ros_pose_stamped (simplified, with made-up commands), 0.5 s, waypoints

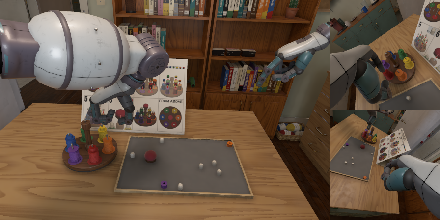R 802 -261 251, 0 0 -100, 39 92 0, 0, tips 44 96 117, 40 136 150, 8 50 80. L 747 295 149, 0 -2 -100, -12 -99 2, 15, tips 24 -33 133, 26 -83 135, 9 -55 93. Camera 181 204 530, 86 -10 -50, -10 -99 3
right_pose: {position: {x: 0.8021, y: -0.2612, z: 0.2508}, orientation: {x: 0.201, y: 0.980, z: 0.001, w: 0.001}}
right_gripper: {position: 0.0000}
right_thumb: {thumb_x: 0.0440, thumb_y: 0.0956, thumb_z: 0.1173}
right_index: {index_x: 0.0401, index_y: 0.1358, index_z: 0.1498}
right_middle: {middle_x: 0.0075, middle_y: 0.0501, middle_z: 0.0801}
left_pose: {position: {x: 0.7466, y: 0.2954, z: 0.1491}, orientation: {x: 0.998, y: -0.058, z: -0.001, w: 0.012}}
left_gripper: {position: 0.0152}
left_thumb: {thumb_x: 0.0245, thumb_y: -0.0332, thumb_z: 0.1329}
left_index: {index_x: 0.0256, index_y: -0.0830, index_z: 0.1351}
left_middle: {middle_x: 0.0088, middle_y: -0.0547, middle_z: 0.0927}

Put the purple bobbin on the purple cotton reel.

right_pose: {position: {x: 0.8020, y: -0.2608, z: 0.2512}, orientation: {x: 0.201, y: 0.980, z: 0.001, w: 0.002}}
right_thumb: {thumb_x: 0.0439, thumb_y: 0.0956, thumb_z: 0.1173}
right_index: {index_x: 0.0404, index_y: 0.1356, index_z: 0.1494}
right_middle: {middle_x: 0.0075, middle_y: 0.0495, middle_z: 0.0804}
left_pose: {position: {x: 0.6405, y: 0.1719, z: 0.0954}, orientation: {x: 0.940, y: -0.339, z: -0.008, w: 0.029}}
left_gripper: {position: 0.0151}
left_thumb: {thumb_x: 0.0245, thumb_y: -0.0331, thumb_z: 0.1329}
left_index: {index_x: 0.0253, index_y: -0.0836, index_z: 0.1348}
left_middle: {middle_x: 0.0088, middle_y: -0.0548, middle_z: 0.0929}
